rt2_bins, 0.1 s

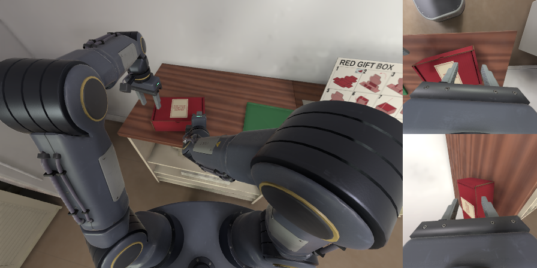R 448 9 919, 87 0 -50, -50 0 -87, 55. L 505 200 960, 0 -1 -100, 34 94 0, 55. Base. Head 0 55. Camera 44 1 1408, 57 0 -82, 0 -100 0

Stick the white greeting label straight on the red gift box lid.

0 127 117 135 128 133 128 128 127 141 133 127 128 116 127 128 128 128 128 128
